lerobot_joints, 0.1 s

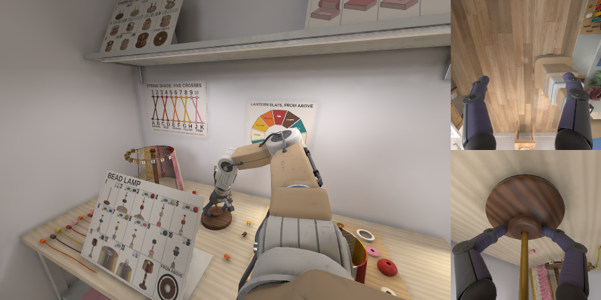R joints -8 102 -15 87 -47 0 38, 334 -681 36, 30 -21 -93, 60 80 1, 55, tips 0 -39 139, 0 33 141. L joints 140 28 -137 76 -84 45 -147, 433 364 254, 0 0 -100, 0 -100 0, 126, tips 0 75 146, 0 -74 147. Torso joints 438. Base. Head -69 19. Camera 57 -86 550, 34 -88 -32, -93 -36 0
{"right_j1.pos": -8.4, "right_j2.pos": 102.0, "right_j3.pos": -15.5, "right_j4.pos": 86.9, "right_j5.pos": -46.9, "right_j6.pos": 0.4, "right_j7.pos": 38.4, "right_grip.pos": 44, "right_thumb_x.pos": 0.0, "right_thumb_y.pos": -39.3, "right_thumb_z.pos": 138.5, "right_index_x.pos": 0.0, "right_index_y.pos": 32.6, "right_index_z.pos": 140.6, "left_j1.pos": 140.4, "left_j2.pos": 27.7, "left_j3.pos": -136.7, "left_j4.pos": 75.7, "left_j5.pos": -83.8, "left_j6.pos": 44.5, "left_j7.pos": -147.3, "left_grip.pos": 100, "left_thumb_x.pos": 0.0, "left_thumb_y.pos": 74.6, "left_thumb_z.pos": 146.0, "left_index_x.pos": 0.0, "left_index_y.pos": -74.1, "left_index_z.pos": 146.5, "t1.pos": 437.7, "forward.pos": 0.0, "left.pos": 0.0, "turn_left.pos": 0.0, "pan.pos": -68.7, "tilt.pos": 18.9}

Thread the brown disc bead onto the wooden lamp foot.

{"right_j1.pos": -5.3, "right_j2.pos": 102.6, "right_j3.pos": -19.2, "right_j4.pos": 89.5, "right_j5.pos": -46.6, "right_j6.pos": -1.1, "right_j7.pos": 40.2, "right_grip.pos": 63, "right_thumb_x.pos": 0.0, "right_thumb_y.pos": -40.7, "right_thumb_z.pos": 140.4, "right_index_x.pos": 0.0, "right_index_y.pos": 55.6, "right_index_z.pos": 144.6, "left_j1.pos": 140.4, "left_j2.pos": 27.6, "left_j3.pos": -136.8, "left_j4.pos": 75.5, "left_j5.pos": -83.9, "left_j6.pos": 44.7, "left_j7.pos": -147.5, "left_grip.pos": 100, "left_thumb_x.pos": 0.0, "left_thumb_y.pos": 74.6, "left_thumb_z.pos": 146.0, "left_index_x.pos": 0.0, "left_index_y.pos": -74.1, "left_index_z.pos": 146.5, "t1.pos": 437.3, "forward.pos": 0.1, "left.pos": 0.0, "turn_left.pos": 0.0, "pan.pos": -68.7, "tilt.pos": 19.1}
